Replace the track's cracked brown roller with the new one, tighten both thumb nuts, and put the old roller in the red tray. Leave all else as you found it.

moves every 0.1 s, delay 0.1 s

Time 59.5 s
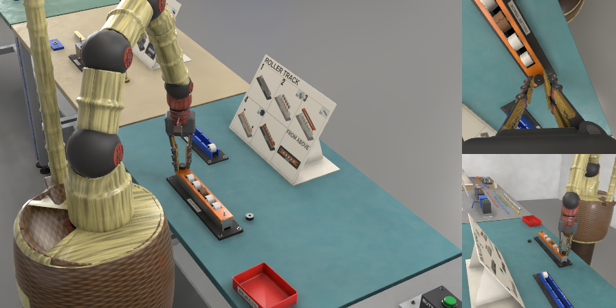C533 R461820734500600500401500487022e445663678

R499498499500443500500
R499498499500443500500
R499498499500444500500
R499498499500444500500
R499498499500444500500
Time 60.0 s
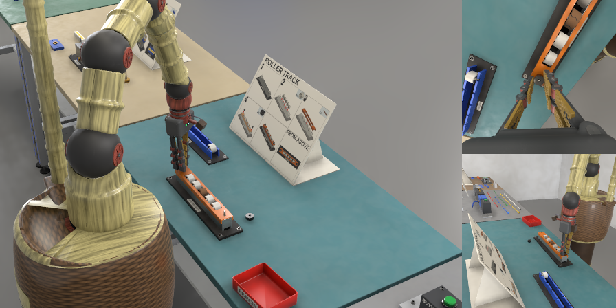C533 R461820734500600500461500408022e445663678

R499498499500444500500
R499498499500444500500
R499498499499444500500
R499498499499448500500
R499498499500467500500
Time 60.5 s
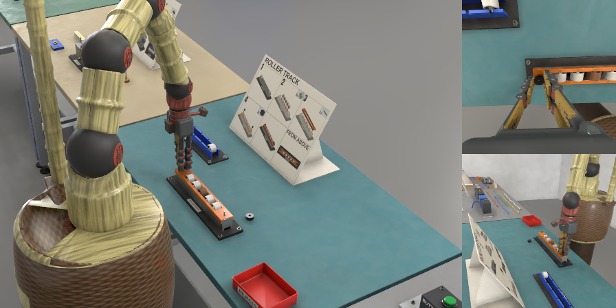C533 R461820734500600500560500420022e445663678

R499498499500488500500
R499498499500498500500
hold
R499498499500500500510
hold
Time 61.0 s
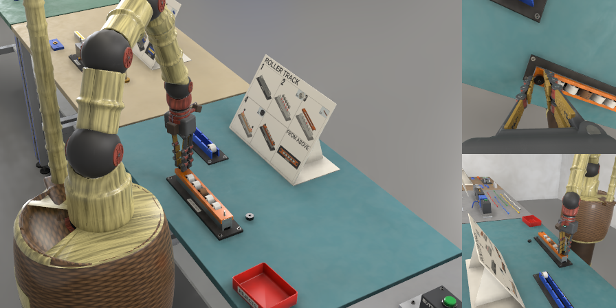C533 R461820734500600500581500441022e445663678

R499498499500501500500
R499498499500502500500
R500498498500504500500
R500498498500510500500
R500498498500519500500
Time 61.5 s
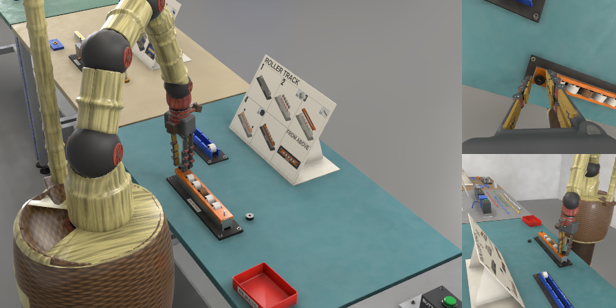C533 R461820734500600500578500437032e445663679

R500499498500535500500
R500499498501549500500
R499498499501555500500
R499498499500556500500
R499498499500556500500
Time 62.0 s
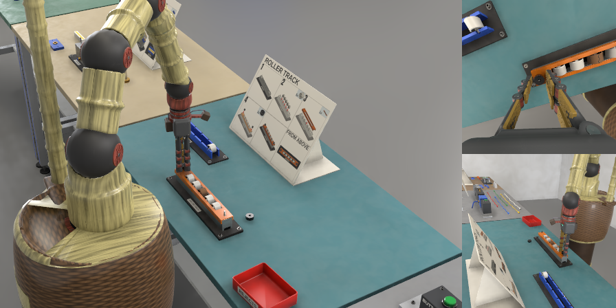C533 R461820734500600500512500401032e445663678

R500498498500556500500
R500498498500556500500
R500498498500556500500
R499498499500556500500
R499498499500556500500
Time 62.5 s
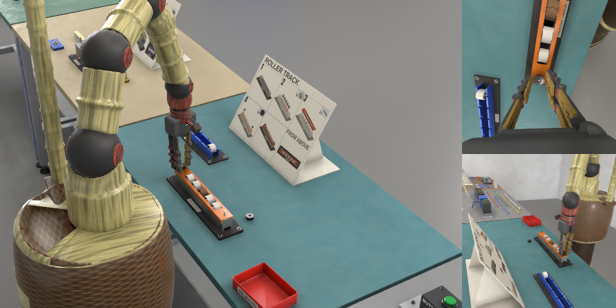C533 R461820734500600500420500440032e445663678

R499499499500556500500
R500499499500556500500
R500498498500556500500
R500498498500556500500
R499498498500555500500
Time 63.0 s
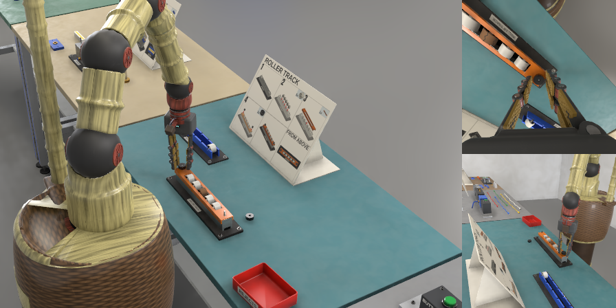C533 R461820734500600500408500539032e445663678

R499498499500555500500
R499498499500556500500
R500498499500556500500
R500498498500556500500
R500498499500556500500
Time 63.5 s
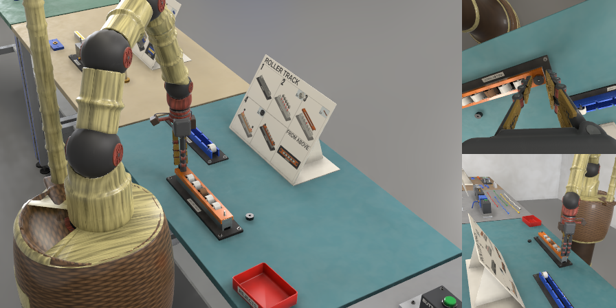C533 R461820734500600500486500599032e445663678

R499498499500556500500
R499498499500556499500
R499498499500556499500
R499498498501556500500
R500498498501556500500
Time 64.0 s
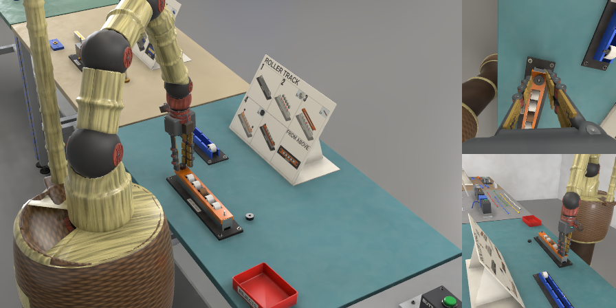C533 R461820734500600500578500562032e445663678

R500498498500552500500
R499498499500533500500
hold
hold
R500498499500500500500
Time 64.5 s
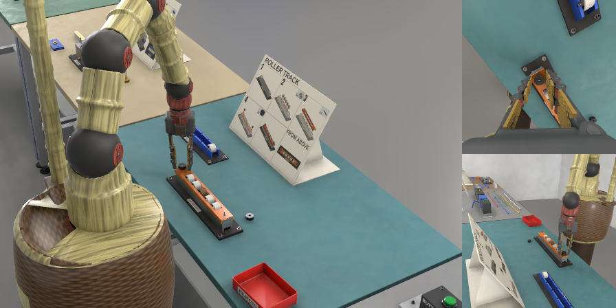C533 R461820734500600500600500506032e445663678

R500498499500500500482
hold
hold
R499498498500499499500
R499498498500497500500
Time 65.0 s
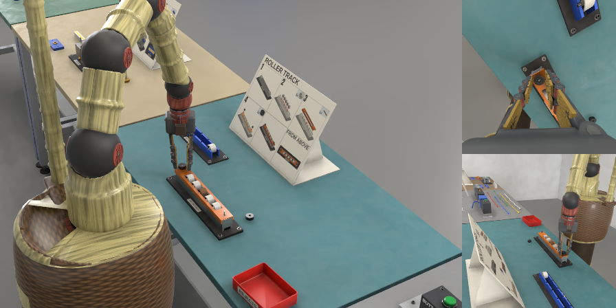C533 R461820734500600500600500507026e445663678

R500498498500490500500
R500498498500480500500
R500498499500465500500
R500498499500452500500
R500498499500446500500
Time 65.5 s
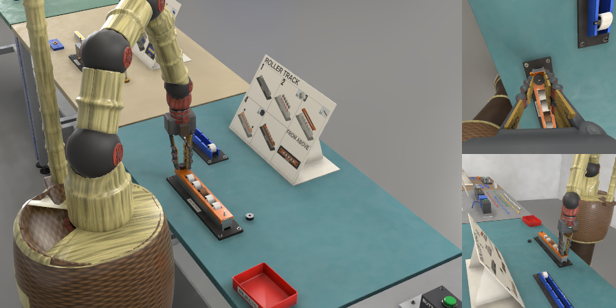C533 R461820734500600500589500545023e445663678

R500498499500444500500
R500498499500444500500
R500498499500444500500
R500498499500444500500
R500498499500444500500
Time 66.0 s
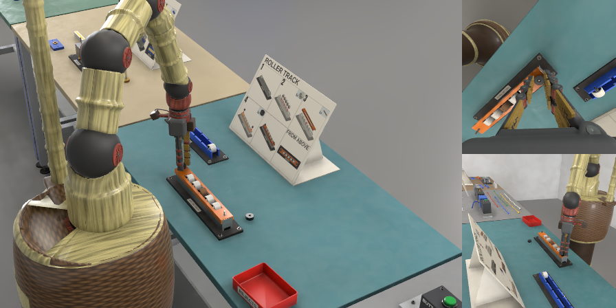C533 R461820733500600500507500600023e445663678

R500498500500444500500
R500498500500444500500
R500498500499444500500
R500498500499444500500
R499498500500444500500
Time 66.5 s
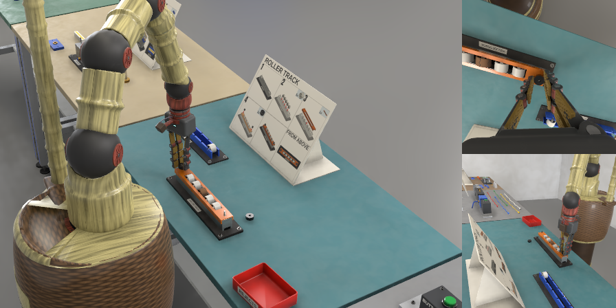C533 R461820733500600500418500557023e445663678

R499498500500444500500
R499498500500444500500
R499498500501444500500
R499498500501444501500
R499498500500444501500
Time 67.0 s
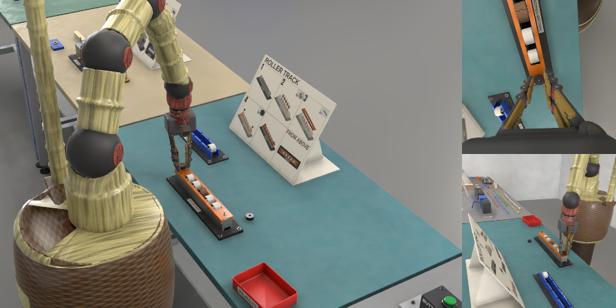C533 R461819733500600500409500458023e445663678

R499498499500444500500
R498498499500444500500
R498498499500444500500
R499498499500444501500
R499498499500444501500
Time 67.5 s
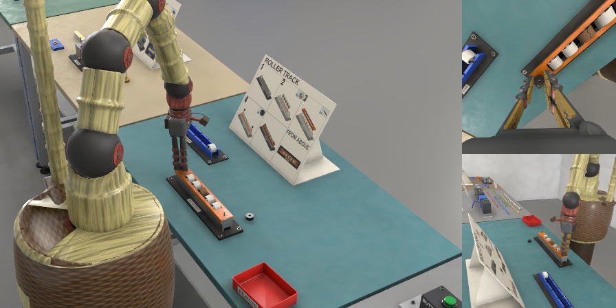C533 R461819734500600500490500400023e445663678

R499498499500444500500
R499498499500444500500
R499498498500448500500
R499498498500467500500
R499498498500488500500
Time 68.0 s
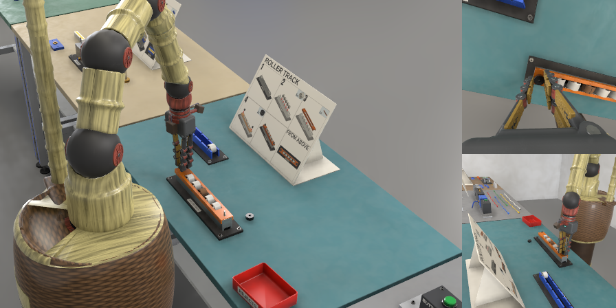C533 R461819734500600500577500436023e445663678

R499498498500498500500
hold
R499498498500500500510
hold
hold
R499498499500501500500
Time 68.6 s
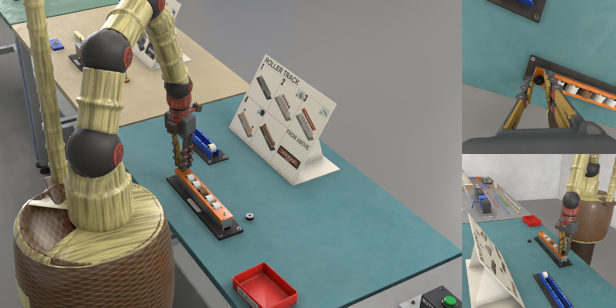C533 R461819734500600500580500440024e445663678

R500498499500503500500
R500499499500510500500
R500499499500520500500
R500498499501535500500
R500497499501548500500
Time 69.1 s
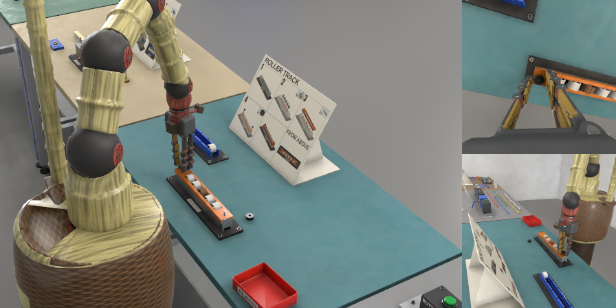C533 R461820734500600499570500428033e445663678

R499498498500554500500
R499498498500556500500
R499498499500556500500
R500498499500556500500
R500499499500556500500
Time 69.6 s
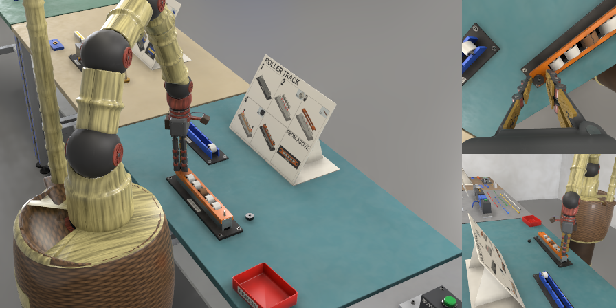C533 R461819734500600500480500402033e445663678

R500499499500556499500
R499498498500556499500
R499498499500556500500
R500498499500555500500
R500498498500555500500
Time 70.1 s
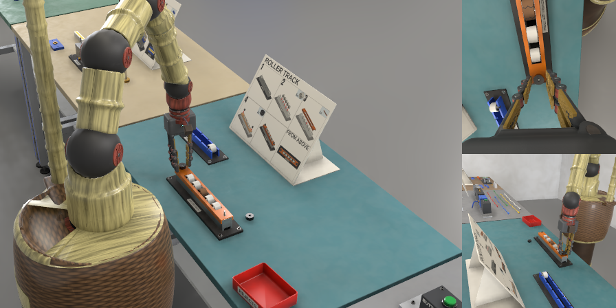C533 R461819734500600500405500468033e445663678

R500498498500556500500
R499498499500556500500
R499498499500556500500
R499498499501556500500
R500498499501556499500
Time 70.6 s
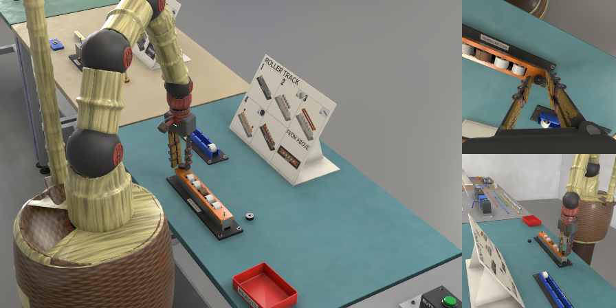C533 R461819734500600500424500565033e445663678

R500498498500556500500
R499498498500556500500
R499498499500556500500
R499498499500556500500
R500498499500556500500
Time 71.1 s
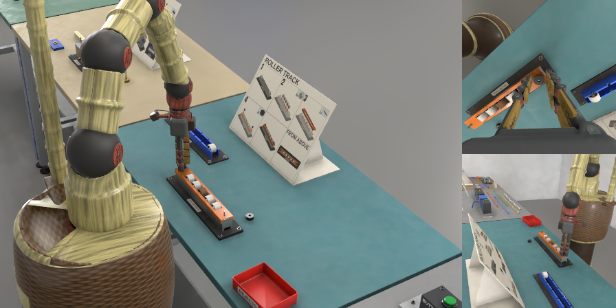C533 R461819734500600500517500598033e445663678

R500498498500556500500
R500498499500555499500
R499498499500555499500
R499498499501552500500
R499498498501533500500
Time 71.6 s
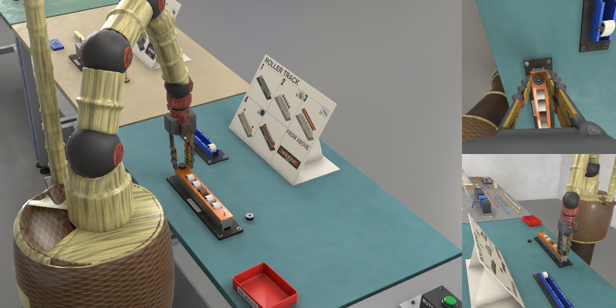C533 R461819734500600499593500536033e445663678

R500498498500512500500
hold
hold
R499499499500500500482
hold
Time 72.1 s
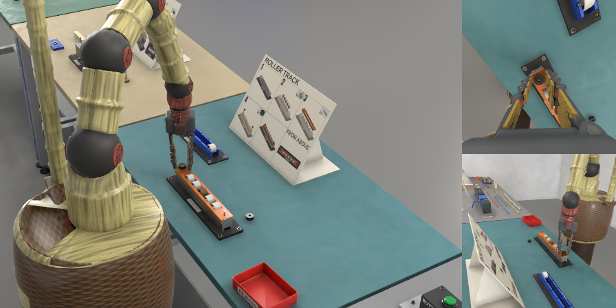C533 R461819734500600500600500507033e445663678

R499498499500499500500
R500498499501496500500
R500498499501490500500
R500498498500481500500
R499498498500465500500
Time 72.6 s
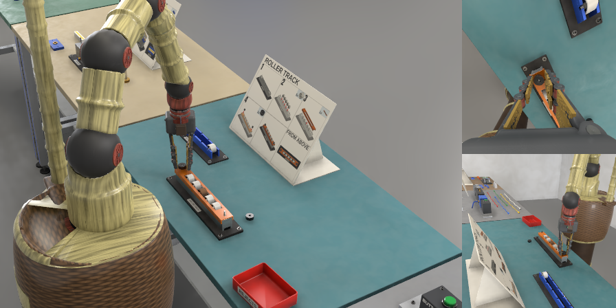C533 R461820734500600500599500514024e445663678

R499498499500451500500
R499498499500445500500
R500498499500444500500
R500498499500444500500
R500498499500445500490
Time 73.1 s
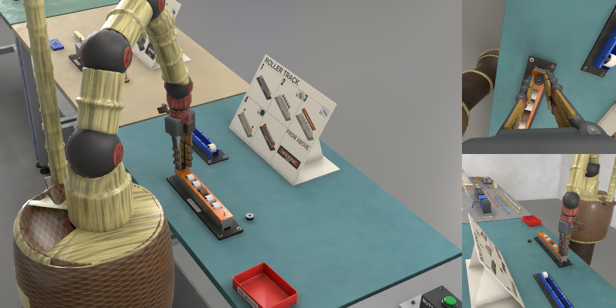C533 R461820734500600500555500584023e445663678

R500498499500445500500
R500498499500444500500
R500498499500444500500
R500498499500444501500
R499498500500444501500
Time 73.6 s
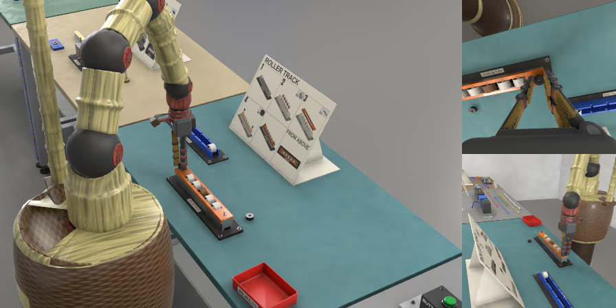C533 R461819733500600500456500590022e445663678

R499498500500444500500
R499498500500444500500
R499498499500444500500
R499498499501444500500
R499498499501444500500
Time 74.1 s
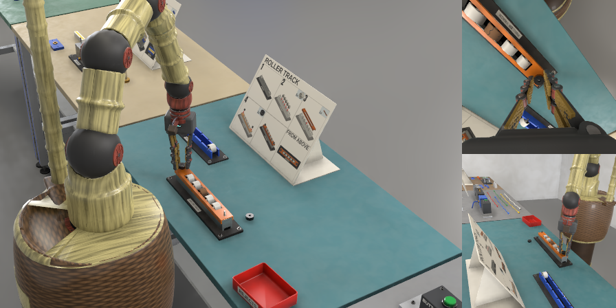C533 R461819733500600499400500508022e445663678

R499498499500444500500
R499498499500444500500
R499498499500444500500
R499498499500444500500
R499498499500444501500
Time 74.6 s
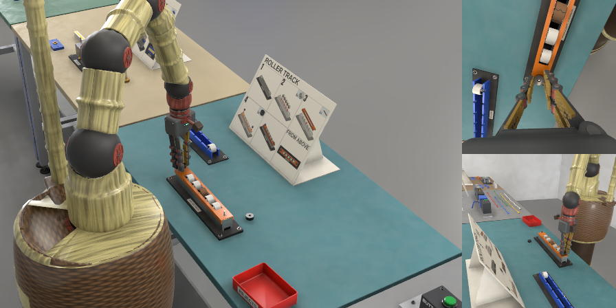C533 R461819734500600500442500418022e445663678

R499498499500444501500
R499498499500444500500
R499498499500444500500
R499498499500444500500
R499498499500448500500
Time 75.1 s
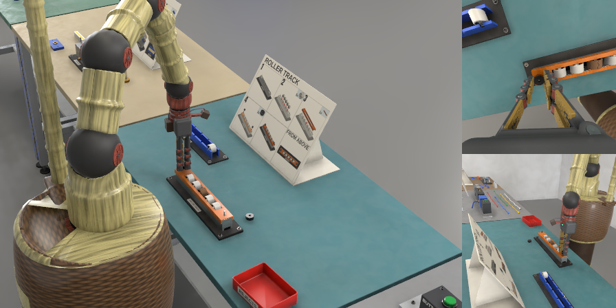C533 R461819734500600500541500409022e445663678

R499498499500467500500
R499498499500488500500
hold
R499498499500500500500
hold
R499498499500500500510
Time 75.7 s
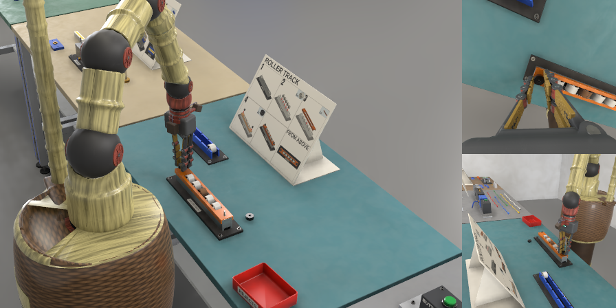C533 R461819734500600500580500440022e445663678

R499498499500501500500
hold
R499498499500502500500
R500498499500504500500
R500498498500510500500
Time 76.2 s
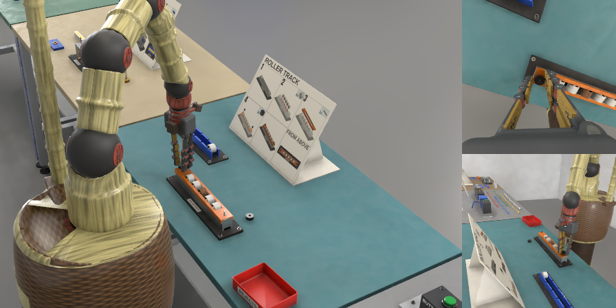C533 R461819734500600500579500439032e444663678

R500498498500519500500
R500498498500533500500
R500498498500545500500
R499498498500550500500
R499498499500551499500
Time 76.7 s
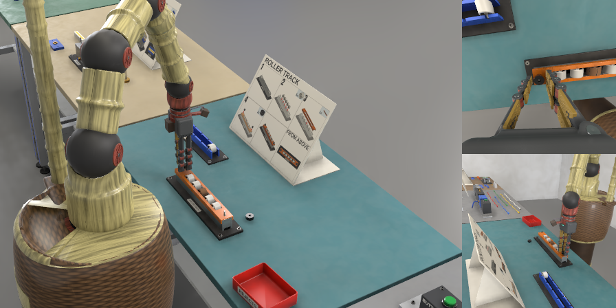C533 R461819734500600500535500406032e445663678

R499499499500551499500
R499499499501551500500
R500498498501551500500
R500497498500551500500
R500498499500551500500
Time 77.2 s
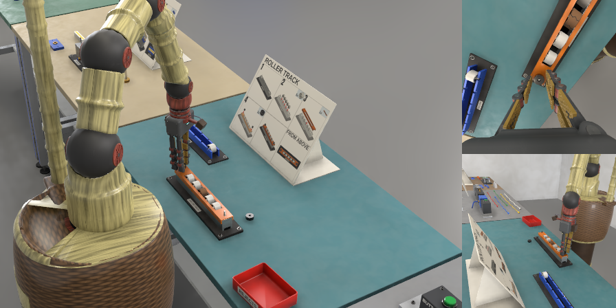C533 R461819734500600500444500417032e445663678

R499499499500551500500
R499498499500551500500
R499498498500551500500
R500498498500551500500
R500498498500551500500
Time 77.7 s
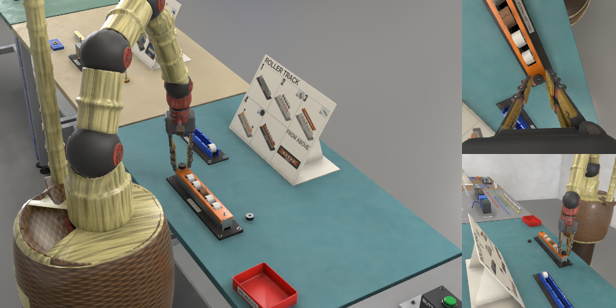C533 R461819734500600500400500497032e445663678

R500498499500551500500
R499498499500551500500
R499498499500551500500
R499498499500551500500
R500498499500551500500
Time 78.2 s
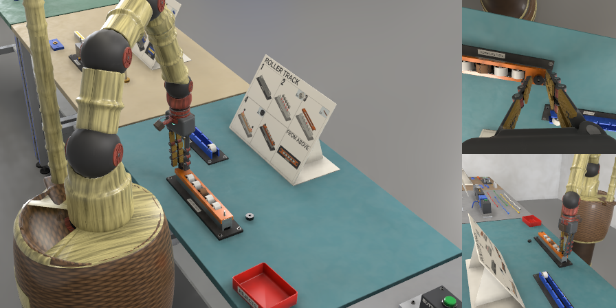C533 R461819734500600500440500580032e445663678

R500498498500551499500
R500498499500551499500
R499498499501547500500
R499498499501530500500
R500498498500511500500
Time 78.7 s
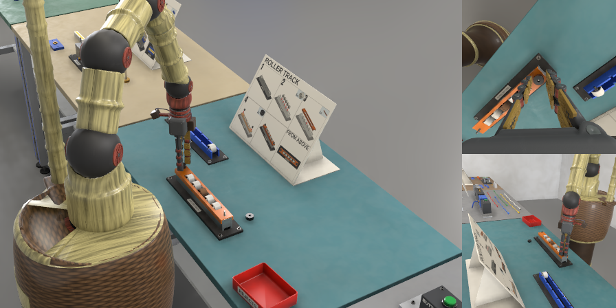C533 R461819734500600500524500597032e445663678

hold
hold
R499499499500499500482
R499499498
R499498498
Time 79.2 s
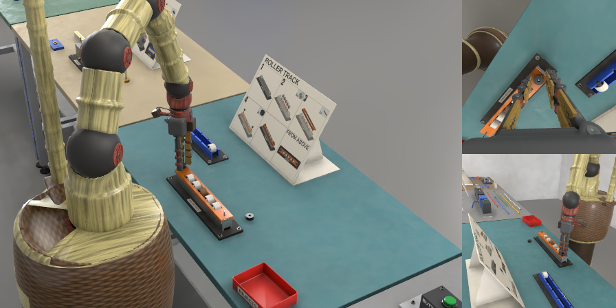C533 R461819734500600500527500596032e445663678

R499498498500497500500
R499498498500490500500
R500498499500481500500
R500498499500467500500
R500498499501455500500
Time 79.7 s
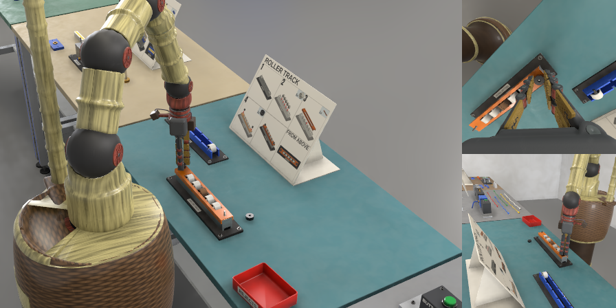C533 R461819733500600499507501600023e445663678

R499498499501450500500
R499498499500449500500
R499497499500449500500
R499497499500449500500
R499497499500449500500
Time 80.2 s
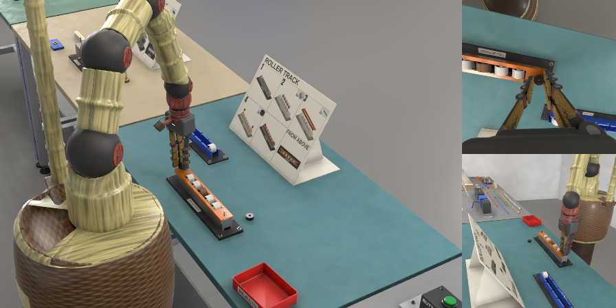C533 R461819733500600500424500565023e444663678

R499497499500449501500
R499497499500449501500
R499497499500449500500
R499497499500449500500
R499497499500449500500
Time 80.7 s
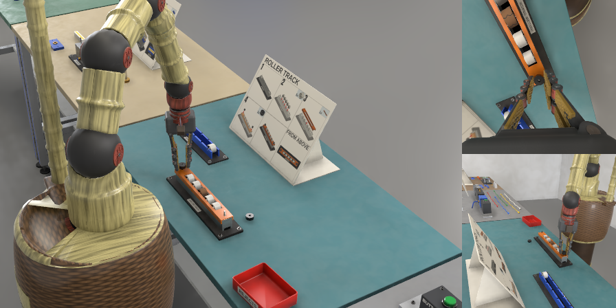C533 R461819733500600500403500477023e444663678

R499497499500449500500
R498497499500449500500
R498497498500449500500
R498497498500449500500
R498496498500449500500
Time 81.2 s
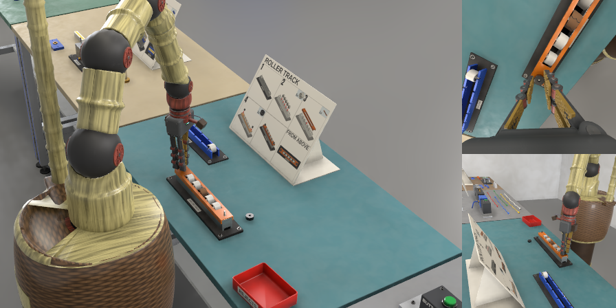C533 R461819734500600500462500407023e444663678

R499496498500448500500
R499498498499449501500
R499498498499449501500
R499498498500449500500
R499498498501452500500
